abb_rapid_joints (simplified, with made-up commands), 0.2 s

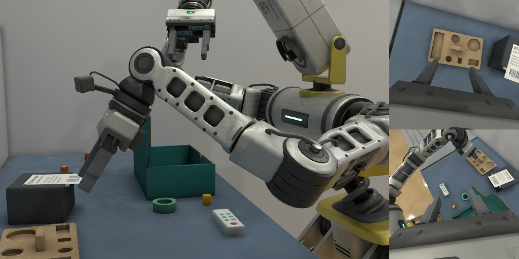R joints 101 28 -36 106 -77 100 22, 355 -47 332, 30 64 -71, 90 -43 0, 61. L joints 82 31 -53 85 -123 97 36, 602 179 129, 53 -4 -85, -9 -100 -1, 69. Torso joints 232. Base. Camera 674 945 329, -32 -94 -16, -95 32 0
T_ROB_R: MoveAbsJ [100.6,28.5,-35.8,106.1,-77.2,100.4,22.4], v10, fine, tool0;
T_ROB_R: g_MoveTo 60.6;
T_ROB_L: MoveAbsJ [82.0,30.7,-53.4,84.8,-123.2,96.6,36.3], v10, fine, tool0;
T_ROB_L: g_MoveTo 69.0;
Set_torso [231.6];
Set_base [0.0,0.0,0.0];

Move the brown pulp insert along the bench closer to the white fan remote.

T_ROB_L: MoveAbsJ [81.3,27.0,-55.4,76.5,-125.9,92.2,35.1], v200, fine, tool0;
Set_base [-0.1,0.0,0.0];
